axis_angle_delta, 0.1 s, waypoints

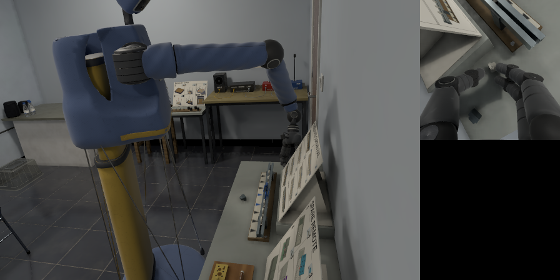R 755 -56 46, -24 -46 -86, -47 82 -31, 20, tips 0 -22 177, 15 21 178, -15 21 178. Base. Camera 273 -1456 798, 5 93 -37, 99 -9 -10

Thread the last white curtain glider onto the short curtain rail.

position: -0.5 -0.7 -1.1; rotation: 0.30 -0.05 -0.95 0.1; gripper: 2.1; thumb: 0.0 0.0 0.1; index: 0.0 -0.1 0.0; middle: 0.0 0.0 0.0
base: 0.0 0.0 0.0
